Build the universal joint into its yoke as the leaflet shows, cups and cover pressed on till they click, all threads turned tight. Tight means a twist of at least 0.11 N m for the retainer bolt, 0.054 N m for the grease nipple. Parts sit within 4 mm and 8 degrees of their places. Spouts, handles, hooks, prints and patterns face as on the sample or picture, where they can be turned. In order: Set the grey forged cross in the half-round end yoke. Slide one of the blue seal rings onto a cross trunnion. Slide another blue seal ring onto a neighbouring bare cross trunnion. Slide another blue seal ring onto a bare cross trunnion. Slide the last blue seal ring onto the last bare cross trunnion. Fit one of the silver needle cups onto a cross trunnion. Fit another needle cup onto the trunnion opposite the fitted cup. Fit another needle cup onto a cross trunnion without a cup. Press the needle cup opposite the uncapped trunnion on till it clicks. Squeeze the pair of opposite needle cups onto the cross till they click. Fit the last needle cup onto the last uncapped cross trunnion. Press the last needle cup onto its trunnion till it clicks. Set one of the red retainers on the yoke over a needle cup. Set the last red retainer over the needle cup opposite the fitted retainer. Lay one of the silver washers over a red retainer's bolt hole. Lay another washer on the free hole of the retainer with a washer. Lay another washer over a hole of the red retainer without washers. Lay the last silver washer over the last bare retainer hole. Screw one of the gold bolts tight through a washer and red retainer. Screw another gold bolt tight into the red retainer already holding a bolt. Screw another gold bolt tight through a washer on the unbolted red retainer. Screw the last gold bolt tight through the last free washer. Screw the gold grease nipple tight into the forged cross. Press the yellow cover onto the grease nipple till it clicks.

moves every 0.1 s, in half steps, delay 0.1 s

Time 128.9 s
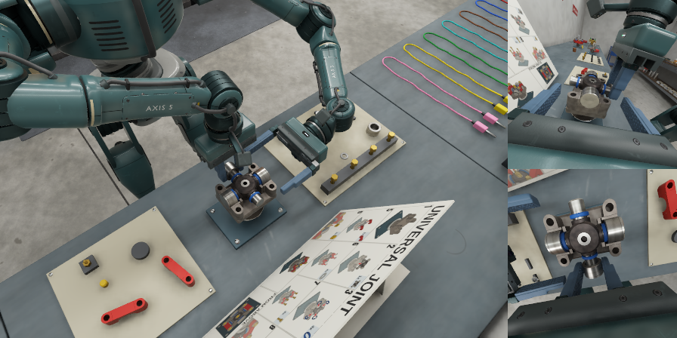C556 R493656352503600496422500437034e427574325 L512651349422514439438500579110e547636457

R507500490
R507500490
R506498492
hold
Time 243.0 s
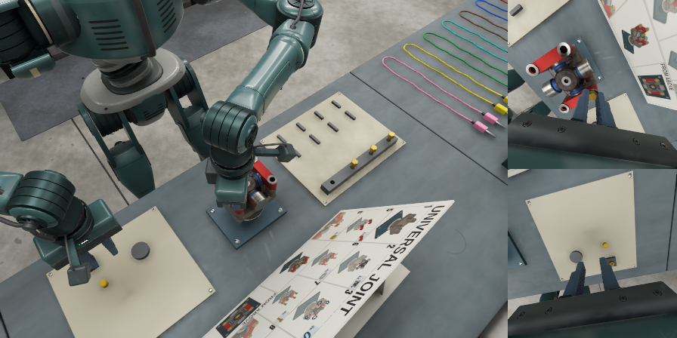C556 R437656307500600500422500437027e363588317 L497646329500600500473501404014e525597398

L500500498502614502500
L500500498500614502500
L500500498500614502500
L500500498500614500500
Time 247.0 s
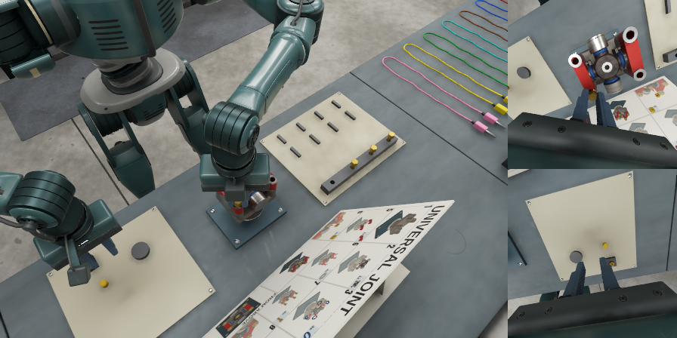C556 R437656307500600500422500437027e363588317 L498646328499600500600500502015e526595398

L500500500500502500510
L500500500500502500509
hold
hold
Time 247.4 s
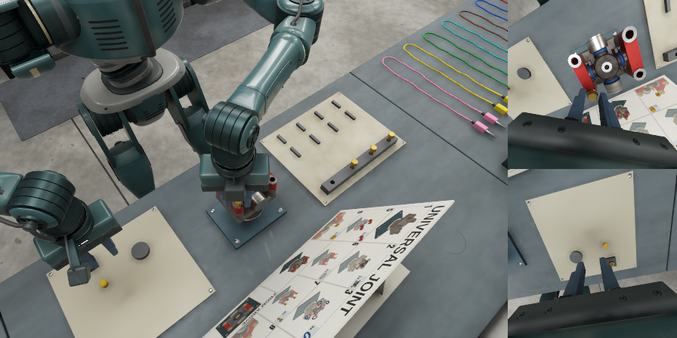C556 R437656307500600500422500437027e363588317 L498646328499600500600501501024e526595398

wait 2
L500486500
L502472502500498500503
L517452509500482498500
L537442520500462498500
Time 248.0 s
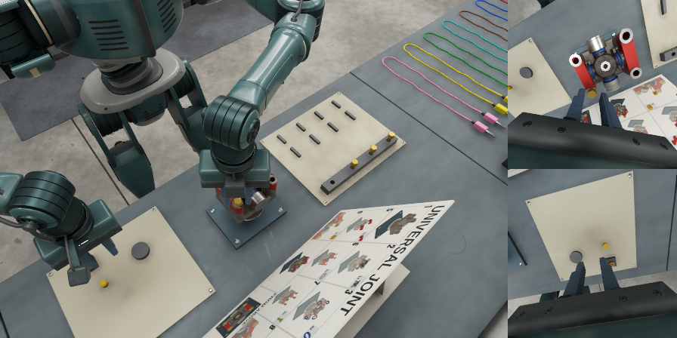C556 R436656307500600500422500437027e363588317 L499641329500600500600500506027e526592398

L564452536500448500500
L583476549500442500500e559498554
L593506554500442500500
L593528554500442500500
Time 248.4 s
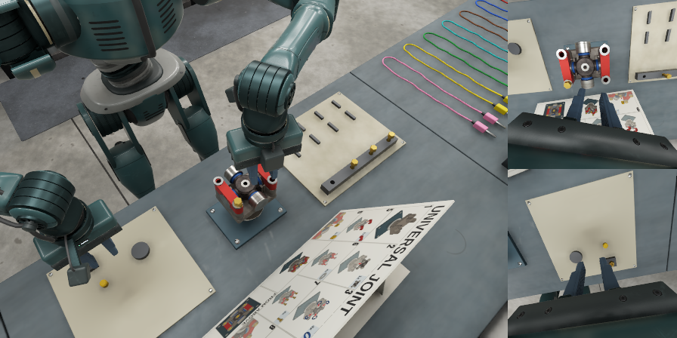C556 R437656307500600500422500437027e363589317 L514635338500600500590500544027e537591409

L591540554500440500500
L589548552500440500500
L585552549500440500500
L583556549500442500500
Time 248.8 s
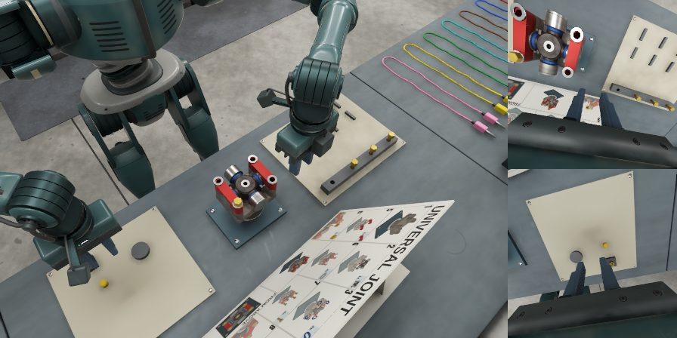C556 R437656307500600500422500437027e363589317 L533645349500600500563500577027e547596422

L583556549500442500500
L585558549500442500500
L585556547500440498500
L585554547500440498500
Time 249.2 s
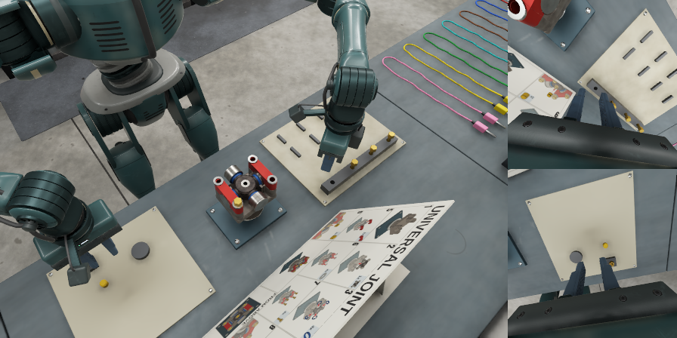C556 R437656307500600500422500437027e363589317 L551656359500600500525500597027e553602434

L579546545500446500500
L573538543500452500500
L554524531500464500500
L535512520500478498500
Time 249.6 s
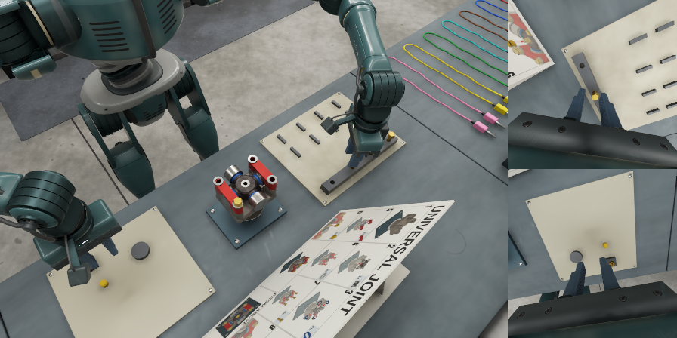C556 R437656307500600500422500437027e363589317 L565665368499600501491499600027e555605442

L515502509500490498500
hold
hold
hold
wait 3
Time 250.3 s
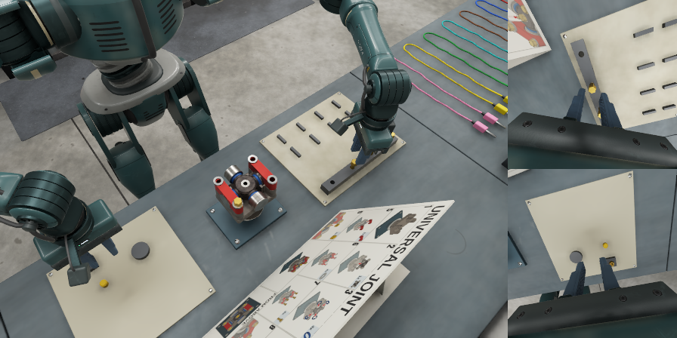C556 R437656307500600500422500437027e363589317 L567665369500600501486499599027e555605443

L500508500498498502500
L500518500
L500526500
L500526500
L498524500
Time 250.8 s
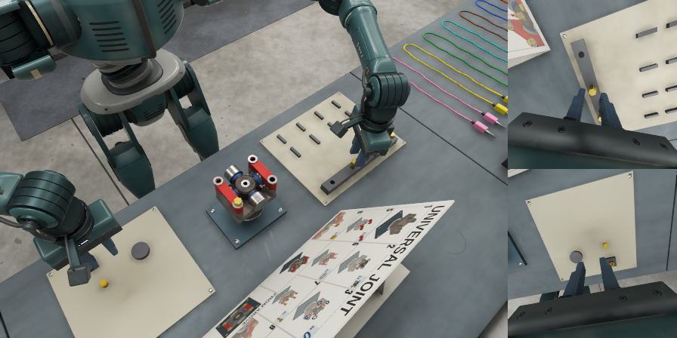C556 R437656307500600500422500437027e363589317 L567669369499600500485500599027e555607443

L498520500
hold
hold
hold
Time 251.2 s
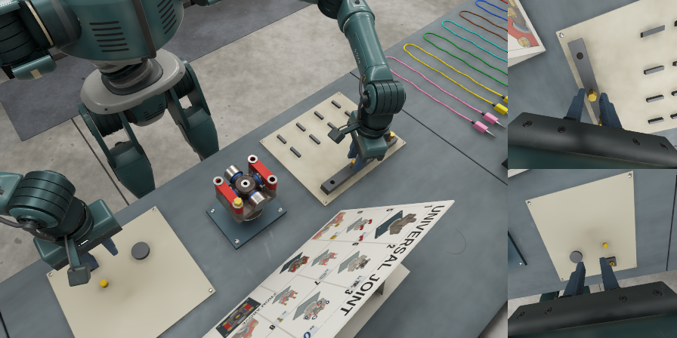C556 R437656307500600500422500437027e363589317 L567672369499600500485500599027e555608443

L500500500500500500482
hold
hold
hold
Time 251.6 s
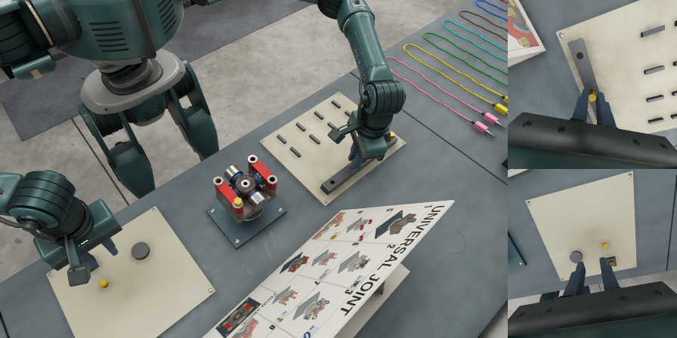C556 R437656307500600500422500437027e363589317 L567672369499600500485500599014e555608443

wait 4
L500488500
L500472500
L502448500
L496432498500494500500
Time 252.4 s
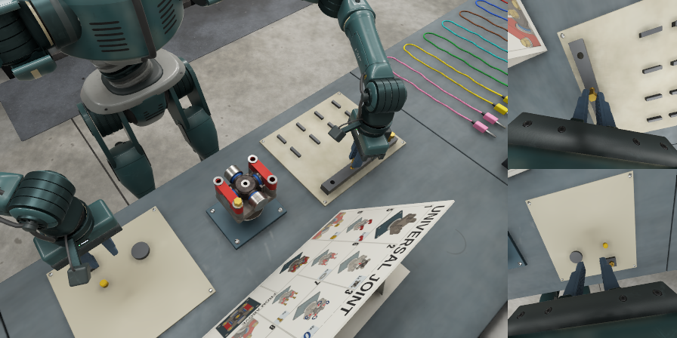C556 R437656307500600500422500437027e363589317 L567668369499600500486500599014e555606443

L473426490500466500500
L445428481500434500500
L426432473500414500500
L416436471500406500500
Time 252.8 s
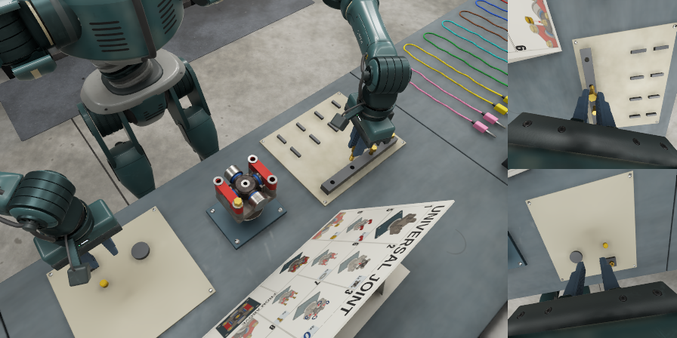C556 R437656307500600500422500437027e363589317 L560653366499600500456500590014e555601441

L410440468500404500500e492472465
L408444468498404500500e487472457
L404448468498404500500e483476453
L404452466500404500500e477476446
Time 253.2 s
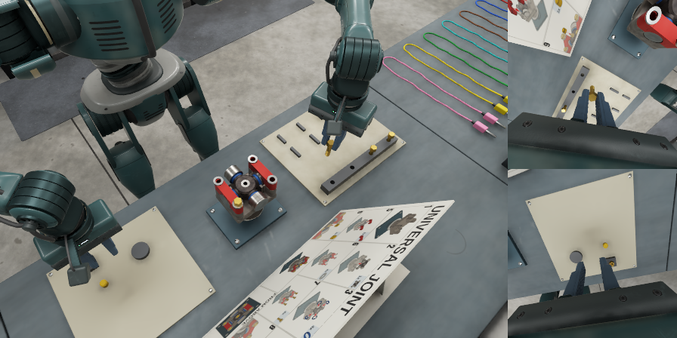C556 R437656307500600500422500437027e363588317 L541641360499600499409500542014e552595433

L402458466500404500500e473474444
L400462466500402500500
L398466466498402500500
L398474464498404500500
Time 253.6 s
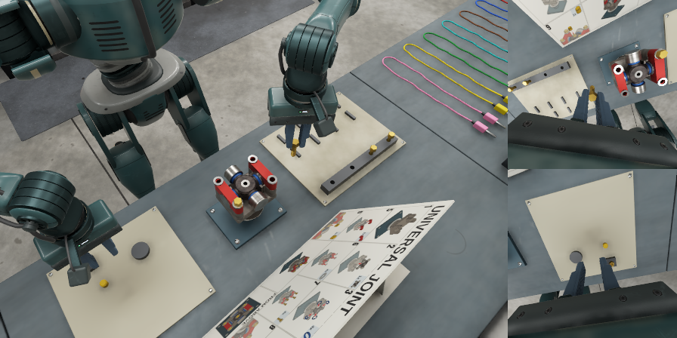C556 R437656307500600500422500437027e363589317 L520632353500600500403500475014e546590420

L396484461498404500500
L396498463498404500500
L404514466498410500500
L418526471498420502500
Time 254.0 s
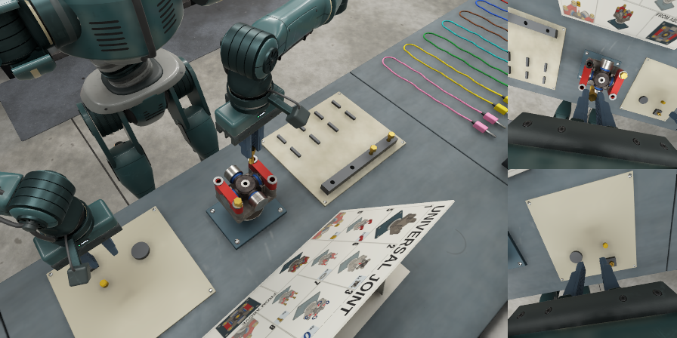C556 R437656307500600500422500437027e363589317 L499630345500600499440500420014e535588407

L443530480500440502500
L467524490500462500500
L486512495500480500500
hold
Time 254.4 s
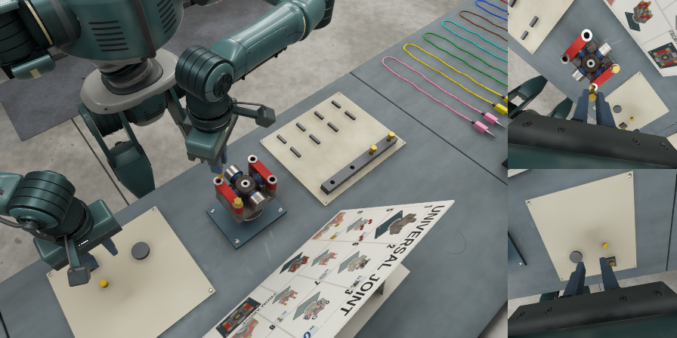C556 R437656307500600500422500437027e363589317 L488635341500600500474500404014e531589402

hold
L500500500
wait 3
L500502500
L498506500
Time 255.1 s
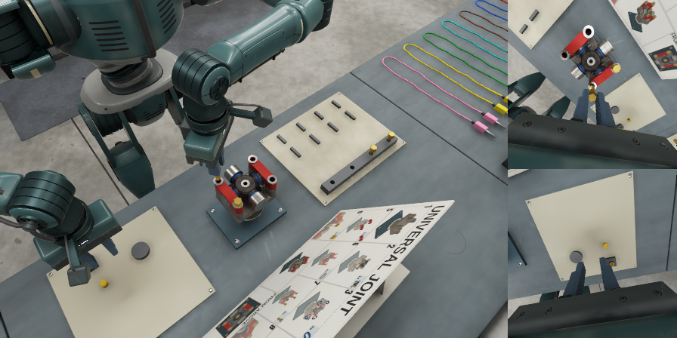C556 R437656307500600500422500437027e363589317 L488635341500600500475500403014e530589402

L498510500
L500512500
L500512498
L500512498
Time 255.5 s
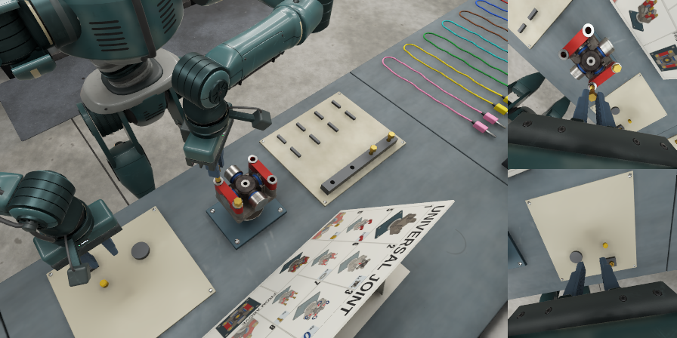C556 R437656307500600500422500437027e363589317 L488637341500600500475500403014e530591402

L500512498
L500512500
L500512500
L500512500
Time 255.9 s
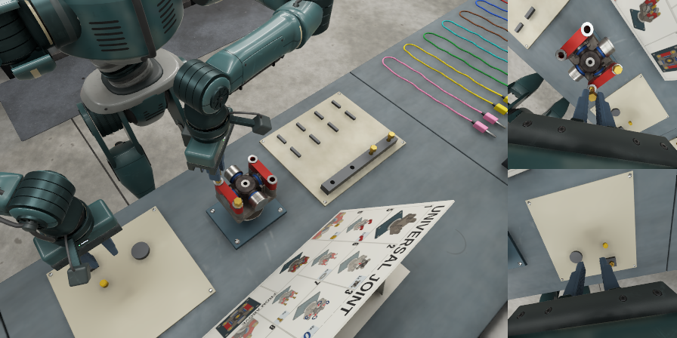C556 R437656307500600500422500437027e363589317 L488640341500600500475500403014e531592402

L500512500
L500512500
L500512500
L500512500
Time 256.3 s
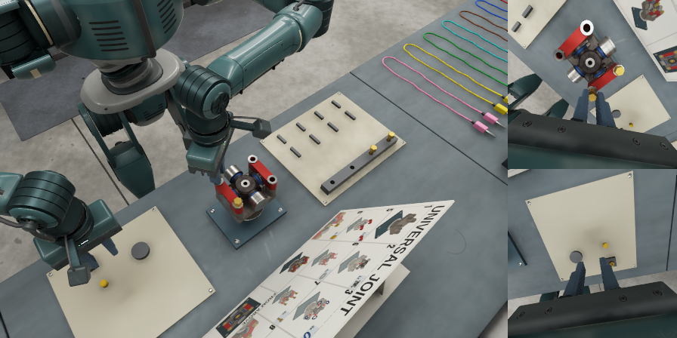C556 R437656307500600500422500437027e363589317 L488642341500600500475500403014e531593402

L500512500
L500512500
L500510500
L498496500
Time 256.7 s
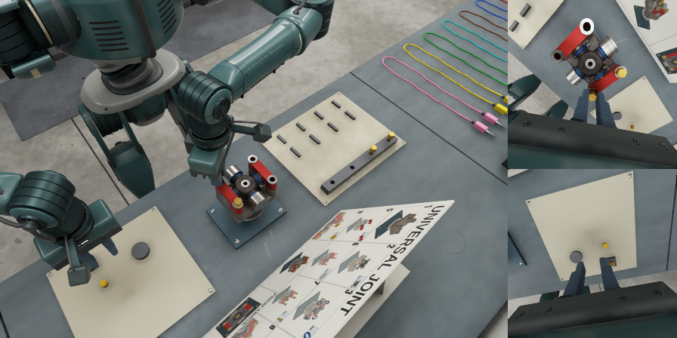C556 R437656307500600500422500437027e363589317 L488644341500600500475500403014e531594402

hold
hold
hold
hold
hold
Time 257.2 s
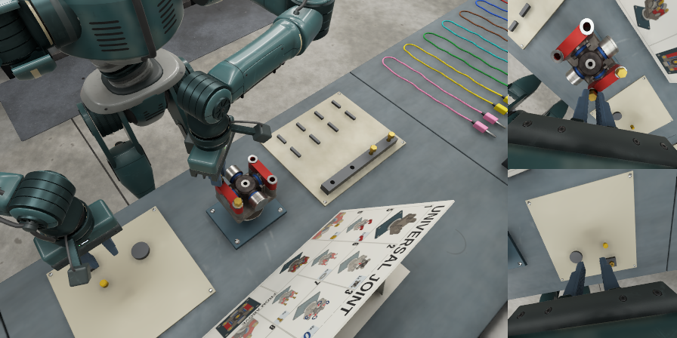C556 R437656307500600500422500437027e363589317 L488644341500600500475500403014e531594402

L498498500500548500500
L498500500502594502500
L498502500502618502500
L498500500502620500500
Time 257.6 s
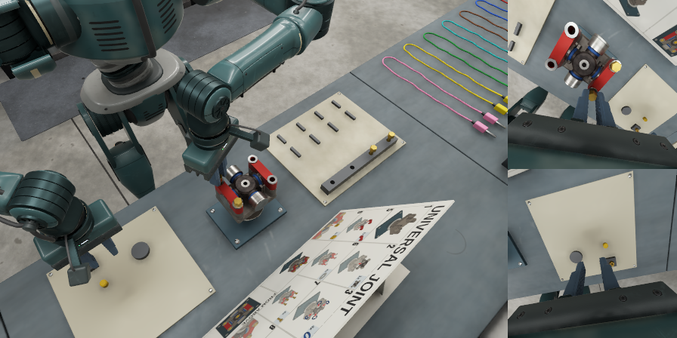C556 R437656307500600500422500437027e363589317 L488644341500600500438500422014e531594402

L498500500502620500500
L498500500502618500500
L498500500502618502500
L498500500502620502500
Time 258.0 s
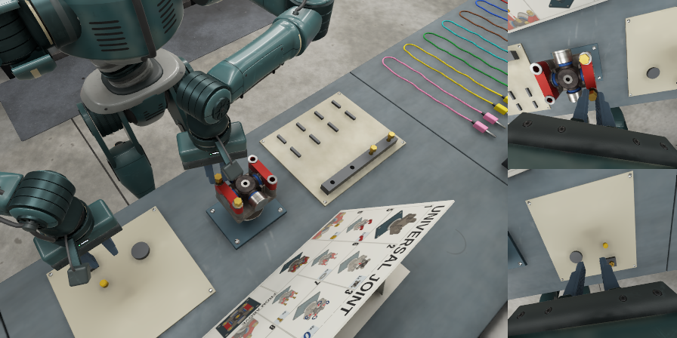C556 R437656307500600500422500437027e363589317 L488644341500600500400500495014e531594402

L498500500502620500500
L498500500502620500500
L498500500502618500500
L498502500502618500500
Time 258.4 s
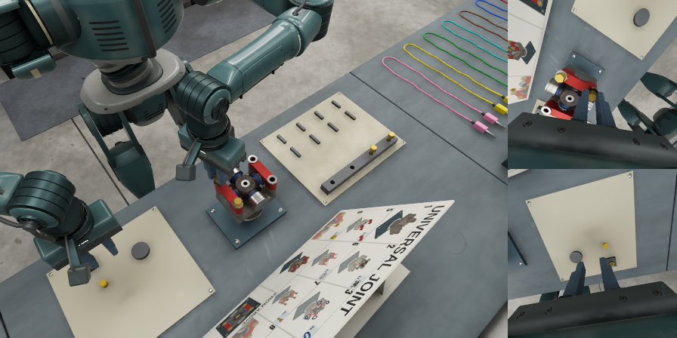C556 R437656307500600500422500437027e363589317 L488644341500600501424500565014e530594402

L498502500502620500500
L498500500502620500500
L498498500502620502500
L498498500502620502500
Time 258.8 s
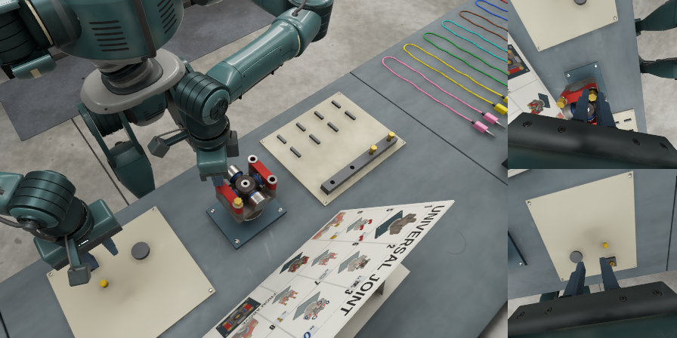C556 R437656307500600500422500437027e363589317 L488644341501600500509500600014e530595402

L498498500504620500500
L498498500502618500500
L498498500502618500500
L498498500502620500500
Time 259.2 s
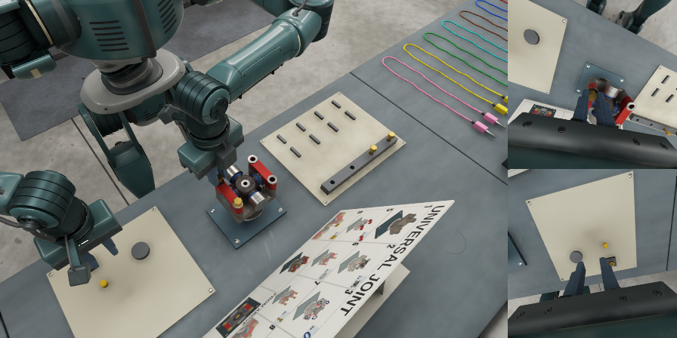C556 R437656307500600500422500437027e363589317 L488644341501600500580499559014e531595402

L498498500502620500500
L498498500502612500500
L498498500502572500500
L498498500502530500500
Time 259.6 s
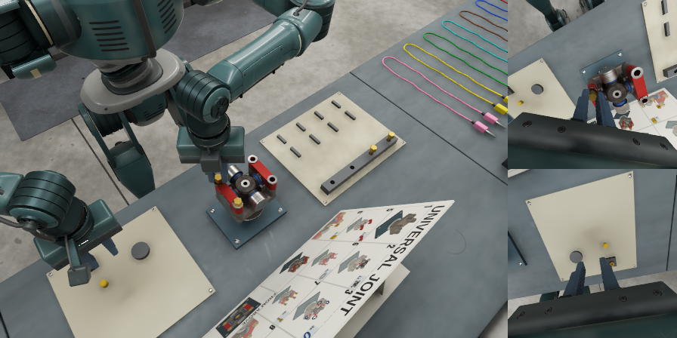C556 R437656307500600500422500437027e363589317 L488644341501600499599499483014e531595402

hold
hold
L498498500500498500510
L498498500500498500508
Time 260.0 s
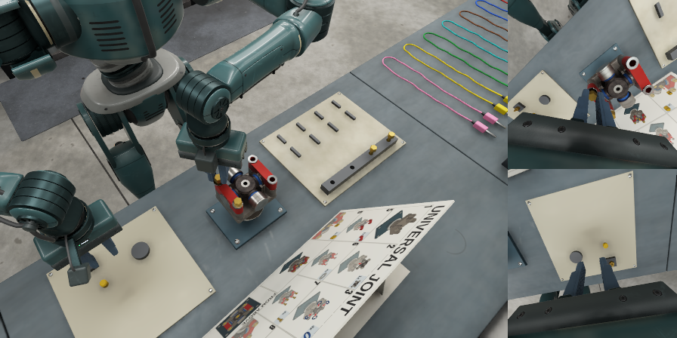C556 R437656307500600500422500437027e363589317 L488644341501600500597499478014e531595402

L500500500
hold
L502500500500492500500
L502500500500452500500
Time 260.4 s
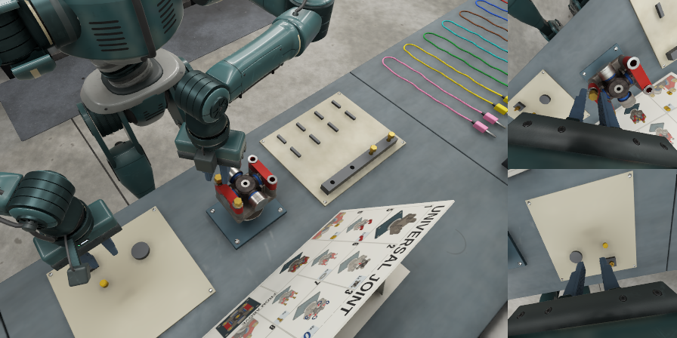C556 R437656307500600500422500437027e363589317 L488644341501600500598499478022e531595402

L502500500498408500500
L500500500498382500500
L500500500498378500500
L500500500498378500500
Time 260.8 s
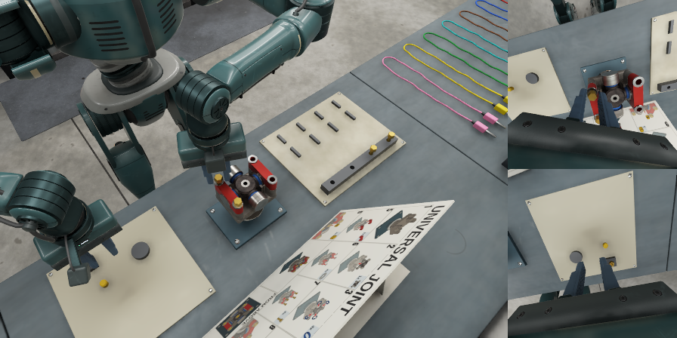C556 R437656307500600500422500437027e363589317 L488644341501600500591499542022e531595402

L500500500498378500500
L500500500498378500500
L500500500498378500500
L500500500498378500500
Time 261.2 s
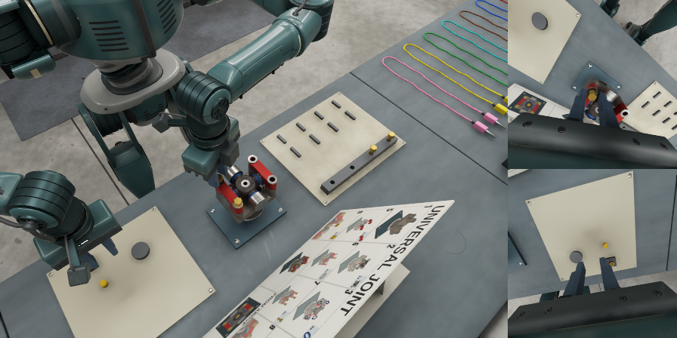C556 R437656307500600500422500437027e363589317 L488644341501600500527499596022e531595402

L500500500498378500500
L500500500496376500500
L500500500496376500500
L500500500498378500500
